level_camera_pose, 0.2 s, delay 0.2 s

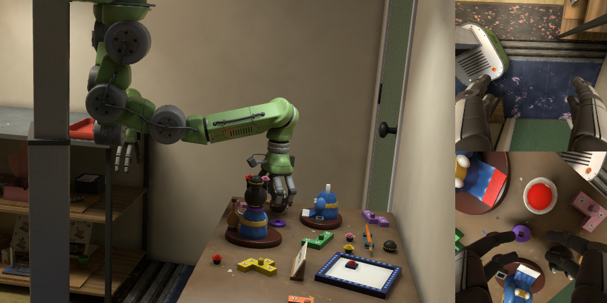R 158 527 1597, -1 100 0, -43 -1 90, 43, tips 18 -30 131, 18 29 131, -18 29 131, -18 -29 131. L -350 611 2228, 0 100 0, 16 0 99, 126, tips 18 74 147, 18 -74 147, -18 -74 147, -18 74 147. Base. Camera 1385, 1 23 97, 100 -6 0
R539632649499600500457499590043t500500500i500500500m500500500r500500500 L412653807500600500516500599126t500500500i500500500m500500500r500500500 B500500500

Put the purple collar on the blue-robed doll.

R543632644500600500457500590043i500500499m500500499r500500499 L413653807500600500516500599126
